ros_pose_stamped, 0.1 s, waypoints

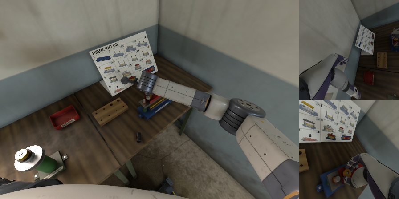R 584 87 989, 2 2 -100, 100 -6 1, 19, tips 15 29 124, 24 64 125, 6 63 125, -10 43 56, -22 42 51. L 358 515 1380, 0 0 -100, -100 0 0, 96, tips 15 12 123, 21 -106 124, 4 -106 125, -13 -107 122, -28 -104 102. Base. Head 9 51. Camera 126 12 1518, 63 10 -77, 15 -99 0
right_pose: {position: {x: 0.5842, y: 0.0866, z: 0.9890}, orientation: {x: -0.727, y: -0.687, z: -0.013, w: 0.002}}
right_gripper: {position: 0.0195}
right_thumb: {thumb_x: 0.0148, thumb_y: 0.0291, thumb_z: 0.1241}
right_index: {index_x: 0.0238, index_y: 0.0640, index_z: 0.1252}
right_middle: {middle_x: 0.0056, middle_y: 0.0631, middle_z: 0.1245}
right_ring: {ring_x: -0.0099, ring_y: 0.0427, ring_z: 0.0559}
right_little: {little_x: -0.0218, little_y: 0.0418, little_z: 0.0507}
left_pose: {position: {x: 0.3583, y: 0.5151, z: 1.3795}, orientation: {x: 0.707, y: -0.707, z: 0.000, w: 0.000}}
left_gripper: {position: 0.0960}
left_thumb: {thumb_x: 0.0150, thumb_y: 0.0120, thumb_z: 0.1231}
left_index: {index_x: 0.0211, index_y: -0.1057, index_z: 0.1242}
left_middle: {middle_x: 0.0040, middle_y: -0.1062, middle_z: 0.1253}
left_ring: {ring_x: -0.0125, ring_y: -0.1069, ring_z: 0.1215}
left_little: {little_x: -0.0281, little_y: -0.1044, little_z: 0.1022}
base: {forward: 0.0000, left: 0.0000, turn_left: 0.000}
head: {pan: 0.156, tilt: 0.883}

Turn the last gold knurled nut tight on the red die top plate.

right_pose: {position: {x: 0.5842, y: 0.0869, z: 0.9908}, orientation: {x: -0.726, y: -0.687, z: -0.014, w: 0.000}}
right_gripper: {position: 0.0044}
right_thumb: {thumb_x: 0.0168, thumb_y: 0.0430, thumb_z: 0.1199}
right_index: {index_x: 0.0229, index_y: 0.0561, index_z: 0.1229}
right_middle: {middle_x: 0.0056, middle_y: 0.0579, middle_z: 0.1225}
right_ring: {ring_x: -0.0100, ring_y: 0.0430, ring_z: 0.0559}
right_little: {little_x: -0.0214, little_y: 0.0418, little_z: 0.0505}
left_pose: {position: {x: 0.3573, y: 0.5145, z: 1.3801}, orientation: {x: 0.707, y: -0.707, z: 0.000, w: 0.000}}
base: {forward: 0.0001, left: -0.0002, turn_left: 0.000}
head: {pan: 0.151, tilt: 0.883}
